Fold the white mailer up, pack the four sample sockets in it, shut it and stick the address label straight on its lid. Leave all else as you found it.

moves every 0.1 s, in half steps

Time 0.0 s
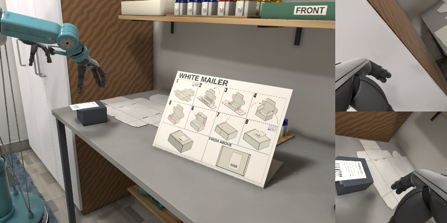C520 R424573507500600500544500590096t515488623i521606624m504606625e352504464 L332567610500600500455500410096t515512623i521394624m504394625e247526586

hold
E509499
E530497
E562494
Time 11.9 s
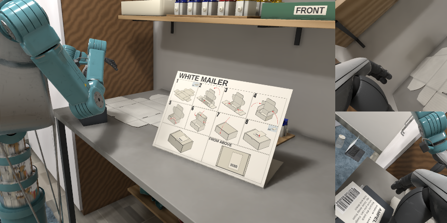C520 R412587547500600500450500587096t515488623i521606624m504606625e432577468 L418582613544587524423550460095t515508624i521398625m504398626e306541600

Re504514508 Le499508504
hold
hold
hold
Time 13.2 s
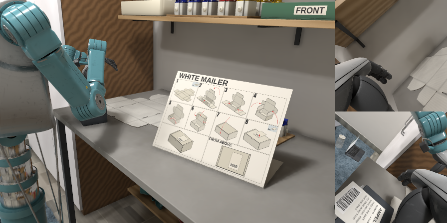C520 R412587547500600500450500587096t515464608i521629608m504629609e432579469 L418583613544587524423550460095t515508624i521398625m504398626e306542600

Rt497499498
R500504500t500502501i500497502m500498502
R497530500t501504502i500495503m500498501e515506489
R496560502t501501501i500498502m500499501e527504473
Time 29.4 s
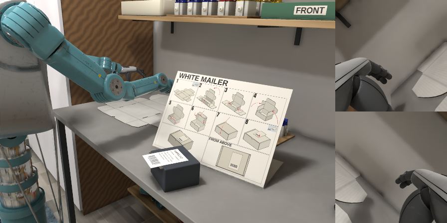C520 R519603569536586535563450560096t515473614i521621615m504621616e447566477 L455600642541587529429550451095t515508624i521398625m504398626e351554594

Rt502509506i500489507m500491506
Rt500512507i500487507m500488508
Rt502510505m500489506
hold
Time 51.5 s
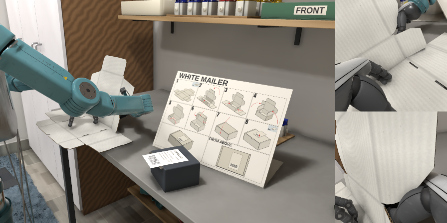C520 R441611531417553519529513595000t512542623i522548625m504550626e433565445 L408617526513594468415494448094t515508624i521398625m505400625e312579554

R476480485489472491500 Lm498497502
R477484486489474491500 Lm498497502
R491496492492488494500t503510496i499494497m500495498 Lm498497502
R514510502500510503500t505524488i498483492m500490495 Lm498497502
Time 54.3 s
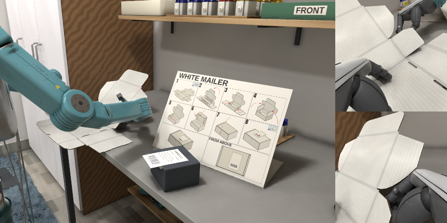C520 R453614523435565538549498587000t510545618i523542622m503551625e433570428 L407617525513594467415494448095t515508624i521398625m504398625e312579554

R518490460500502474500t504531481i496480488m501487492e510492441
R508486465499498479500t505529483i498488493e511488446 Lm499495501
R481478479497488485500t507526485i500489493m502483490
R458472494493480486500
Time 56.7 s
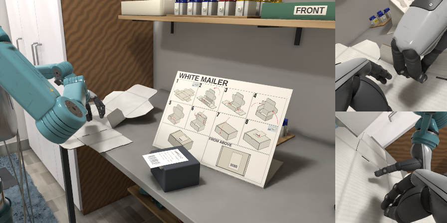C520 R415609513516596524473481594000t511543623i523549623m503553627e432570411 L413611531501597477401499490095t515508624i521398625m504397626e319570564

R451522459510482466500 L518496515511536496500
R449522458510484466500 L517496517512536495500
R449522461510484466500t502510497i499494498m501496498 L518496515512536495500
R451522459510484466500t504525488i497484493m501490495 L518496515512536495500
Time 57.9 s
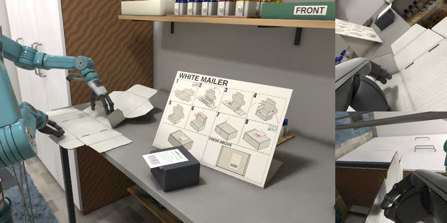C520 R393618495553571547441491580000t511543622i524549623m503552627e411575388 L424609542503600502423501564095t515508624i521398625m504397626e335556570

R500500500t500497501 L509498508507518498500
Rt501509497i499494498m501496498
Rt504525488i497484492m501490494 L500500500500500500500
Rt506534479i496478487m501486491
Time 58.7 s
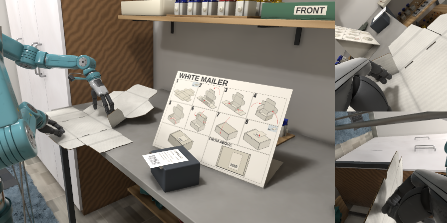C520 R393618495553571547441490580000t509548620i521543622m501553627e411575388 L425608542504600504427500568095t515508624i521398625m504397626e337555569

Rt503493503i505507504m502499500
Ri502507503
hold
Rt500499500i500501500m501498499
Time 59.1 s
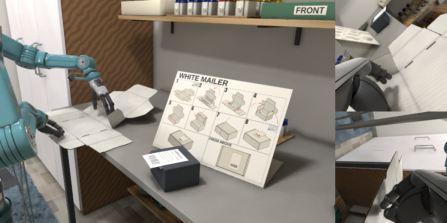C520 R393617495553571547441490580000t511542622i524550625m503553627e411575388 L425608542504600504427500568095t515508624i521398625m504397626e337555569

Rt503517493i498489495m501493496
Rt505531483i497480489m501488493 B494503500
Rt505532480i495480488m501487492 B483508499
Rt503520488i499490494m503490494 B472513498
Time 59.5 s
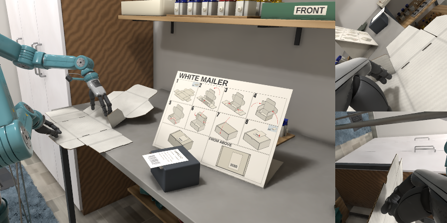C520 R389618494552571547442490581000t514554617i520541620m505551626e408575387 L420609541504600504427500568095t515508624i521398625m504397626e334555568

Rt500509495i501493497m501492496 B470514498
Rt498503498i503499501m498495498 B479510498
Rt499496501i505503503m501498500
Rt498489503i506508504m501500501
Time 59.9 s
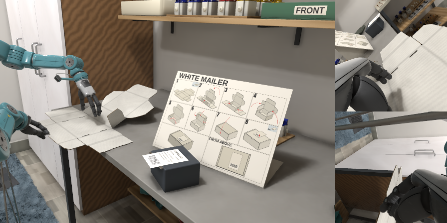C520 R380617492553571546442490581000t513552618i523544623m502550626e397575384 L412608538504600504427500568095t515508624i521398625m504397626e325555566

Rt496489504m501501501
Rt496490503
Ri502504501
hold
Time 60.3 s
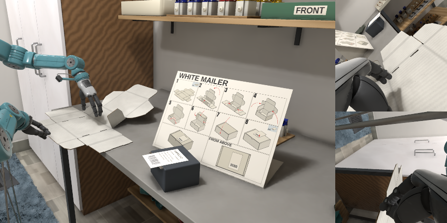C520 R381617492553571547442490581000t513550618i524545624m503550626e398575385 L413608538504600504427500568095t515508624i521398625m504397626e325555566

Rt495491502
Ri503505502
hold
Rt495492503
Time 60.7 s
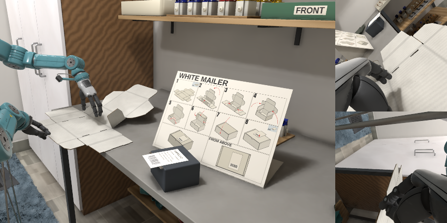C520 R381617492553571547442490581000t514549618i526548625m503550626e398575385 L413608538504600504427500568095t515508624i521398625m504397626e325555566

R499504502 L500502500
R489528507 L497524500
R481558513500498500500 L494548501
R483572517 L494554501
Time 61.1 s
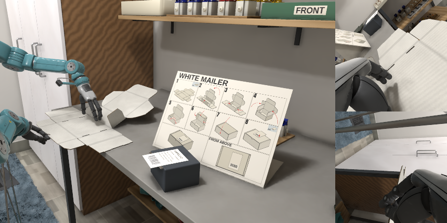C520 R379625494553571547441490580000t514548618i527550626m503549626e395578386 L412615538504600504427500568095t515508624i521398625m504397626e325557565

R489568520 L499544502
R505546522m500502500 L500534500
R521522525i499500500 L500526500
R527492524 L497520500
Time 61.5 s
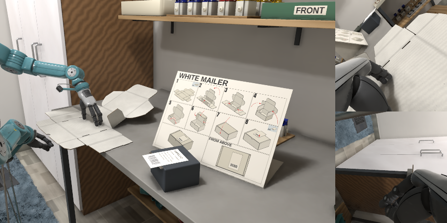C520 R380633498553571547441490580000t514547619i526550626m503550625e392581391 L412619538505600503427502568095t515509624i521398625m504399625e325560562

R522468521497500503500i499499500m500501501
R515446513496500505500 L496518502
R514432509496500505500 Lt502499501m501499501
R515428513494500508500m500501500 Lt503498501
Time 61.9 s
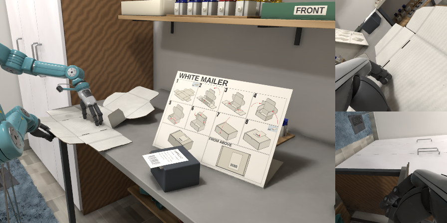C520 R383622501550574545441491580000t514547619i526549625m503549626e399579393 L413619538506600503427502568096t513510623i521399625m504399625e325560562

R523428522491500511500 Lt504498501
R536434532487500515500 Lt504497501
R547442541481500520500 Lt505497501m501498500
R552456547476502527500 Lm501498500
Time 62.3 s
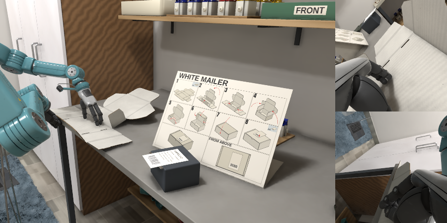C520 R389610506541584537442493581000t514546619i525549625m504549625e412574402 L413619538505600504427501568096t513509624i521398625m504399625e325560563

R553468549473502530500 Lt505497501
R553486549473500530500 Lt506496502m500498501
R553500549474500528500i500499500m500502501
R553518546481500523500 Lm501498501
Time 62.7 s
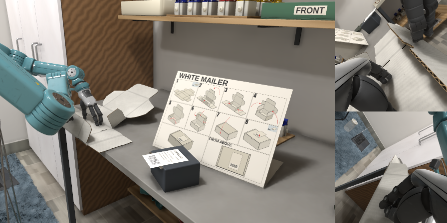C520 R398609515523595520443496582000t514546619i526549625m504548625e423567417 L413619539506600503427502568095t515508624i521398625m504398625e325560562

R547530541487500515500
R514510509499500502500i499500500
R478482474511502486500t495496501 Lm501499501
R457478457521502478500i499499500
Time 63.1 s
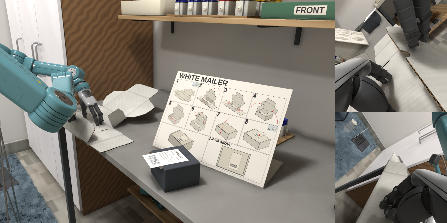C520 R398609515524594522443496582000t513545620i525549625m504548625e424566419 L413619539506600503427502568095t515508624i521398625m504397625e325560563

R450490454524500473500m500503501 Lt504498501
R450508454526500472500
R450524454526500472500t496496500
R457538452525504476500t497497500 Lt504499501
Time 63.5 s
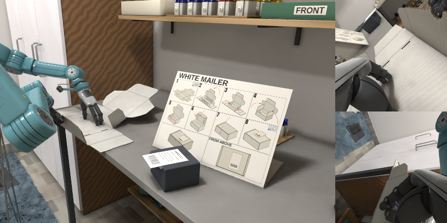C520 R388611506542583538442492581000t510542620i524547625m504552626e415573405 L413619539506600503427502568095t515507624i521398625m504398625e325560563

R467548452524508483500i499501500 Lm502500501
R488538454523516498500t500512495i498493497m500495498
R513522459521522509500t502526487i497484492m501490495e450496428
R529514464520526516500t504531482i497483490m501487493
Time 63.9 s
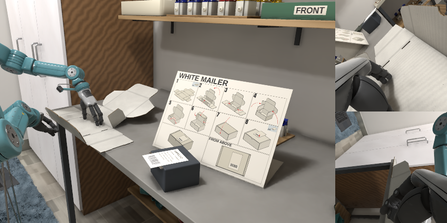C520 R388617497547576545453478586000t508548618i520537620m504553627e401576389 L413619539506600503427502568095t515508624i521398625m504398625e325560562

R531512466520526519500t503521489i500491495m501489494
R529512464520526519500t502511494i501499499m498490495
R529510464520528519500t501504498i502505502m497492496
R531510466520528519500t501497502i503509504m501495498
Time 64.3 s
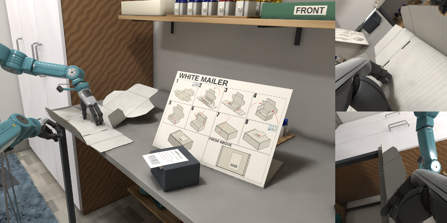C520 R393619490544576547475460588000t507549617i520537619m503554627e388574377 L413619539506600503427502568095t515508624i521398625m504398625e325560562

R531510466520528519500t501492504i503512505m501497499
R529512464519526518500
R529512464519526518500
R530512463519528518500 Lm501500500
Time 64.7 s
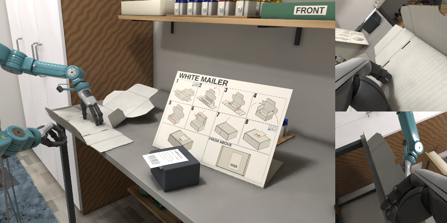C520 R400621482542576550498446584000t508543620i522548624m503552627e367574372 L413619539506600503427502568095t515508624i521398625m504398625e325560562

R530512463520528519500i499500500
R529512464520528519500t500504498i499497499m501497498
R528512466519526518500t502519491i498487494m501492495
R519508477511518512500t503526487i498482491m501489494 Lm502501501
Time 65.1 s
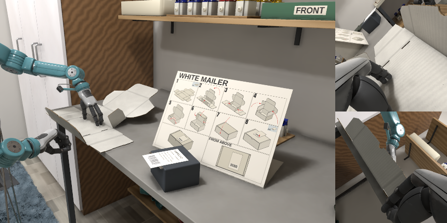C520 R405624475542574552521436574000t507546619i518542622m503552626e347574376 L413619539506600504427502568095t515508624i521398625m504398625e325560562

R509502492505508504500t502516492i500490495m501492496
Rt502507497i502500500m502494497
Rt502498501i501509505m502495499 Lt503498500
Rt501492503i502512506m501497500
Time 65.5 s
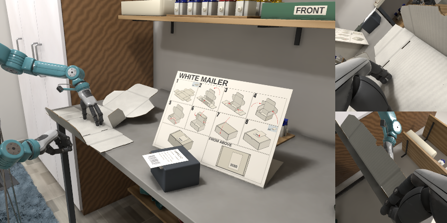C520 R406624474542574552522436573000t508547619i521541622m503553628e345574378 L413619539506600504427502568096t515509624i521398625m504398625e325560562

Ri501509504m501497499
hold
R500500503i500501500
Lt503495501
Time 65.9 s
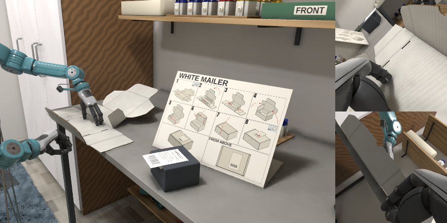C520 R406624475542574552522436573000t509542621i521547624m503552627e345574378 L413619539506600504427502568096t515509623i521398625m504398625e325560562

Rt500499500
hold
hold
R511488509490500512500t500500501 Lm502502502
R517474517481500523500m500498499
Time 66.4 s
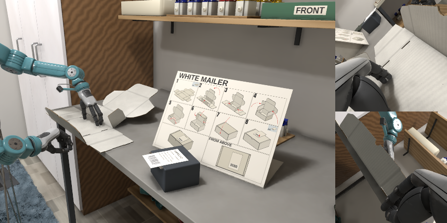C520 R407622476538579549526440576000t509542621i521547624m503552627e349574375 L413619539506600504427502568095t515508623i521398625m504397625e325560562

R522468518477500528500
R521470515476498527500 Lm502503501
R533474517481490520500 L493520496501500506500
R549478519488480511500
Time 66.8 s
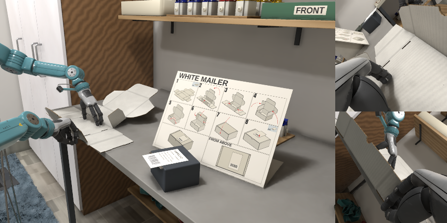C520 R412617479523590538530457585000t509542621i521547624m503552627e385569369 L413619539506600503427502568095t515508623i521398625m504398625e325560562

R557480528495474506500
R555482537498472506500
R547482546499472504500
R537484556501472506500 Lm501502501
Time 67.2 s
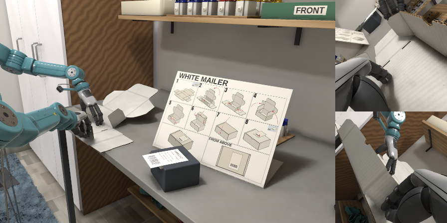C520 R421613487512591539514459590000t509542621i521547624m503552627e410560375 L413619539506600503426502568095t515508623i521398625m504398625e325560562

R522488565502470507500
R509490567502470507500
R496492561499468504500
R484494554495466503500
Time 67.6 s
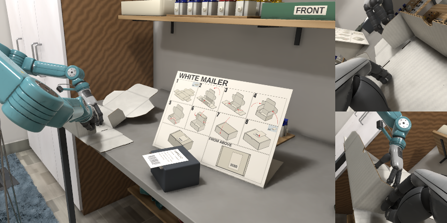C520 R422611500500591541495459591000t509542621i521547624m503552627e427553390 L413619539506600503427502568095t515508623i521398625m504398625e325560562

R475496547492464501500 Lt502495501
R470498540491464498500
R466502532490464497500
R464506525488464495500t499500500
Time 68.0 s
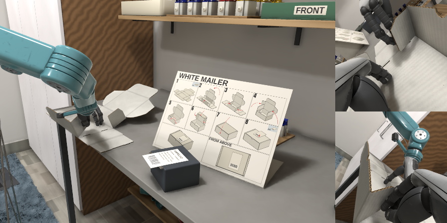C520 R415611507492594534471465589000t509542621i521547624m503552627e439538409 L413619539506600503427502568095t515508623i521398625m504398625e325560562

R465510518488464495500m501498499
R463512511489462494500
R463514504489462494500
R467510502489466494500
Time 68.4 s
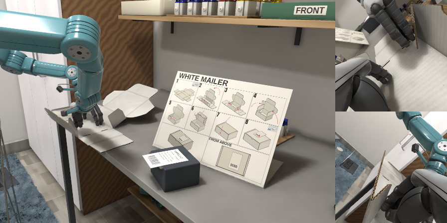C520 R407614509488596525447473580000t508542621i521547624m504552627e442522431 L413619539506600503427502568095t515508623i521398625m504398625e325560562

R487486503493478496500
R511456506e497448516
R527436504e501442493
R536430504e499436489
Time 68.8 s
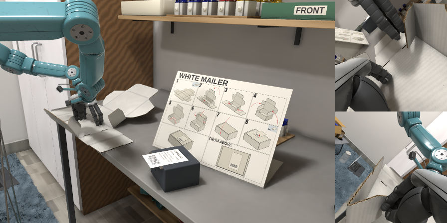C520 R410604510488597522442475577000t508542621i521547624m504552627e441511438 L413619539506600503427502568095t515508623i521398625m504398625e325560562

R542426499e498436480 Lm502503501
R545428496e498446470
R531454494e499466476
R513484497
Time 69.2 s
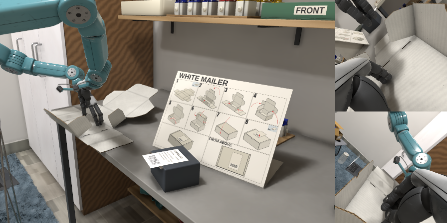C520 R416592509488597522442475577000t508542621i521547624m504552627e441500433 L413619539506600503426502568095t515508623i521398625m504398625e325560563

hold
hold
R502500501
hold
hold
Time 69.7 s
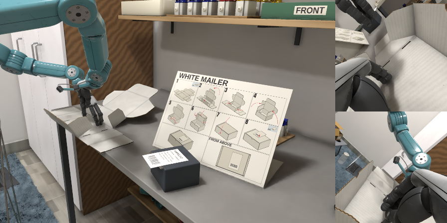C520 R417592509488597522442475577000t508542621i521547624m504552627e441500433 L413619539506600503426502568095t515508623i521398625m504398625e325560563

R509502486502516501500t500497501i500504501m500501499e509516461
R516504471503532503500t499485502i500517503m499514501e516532415
R520504460506540502500t498471502i500526502m500525501e513542399
R519504461506540502500t501470501i500526500m500526500e506542399
